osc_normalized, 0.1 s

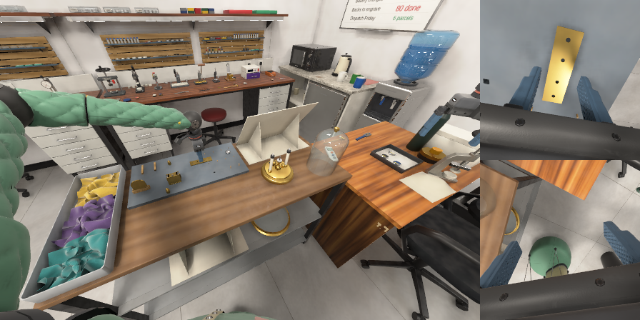R 618 -624 321, 1 0 -100, -40 -91 0, 110. L 782 263 53, 0 0 -100, 90 44 0, 50. Base. Head 4 41. Camera 146 3 602, 75 5 -66, 7 -100 0

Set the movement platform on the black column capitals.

[-0.002, -0.001, 0.001, 0.000, 0.000, 0.000, -1.00, 0.000, 0.000, 0.000, 0.000, 0.000, 0.000, 0.10, 0.000, 0.000, 0.000, 0.000, 0.000]
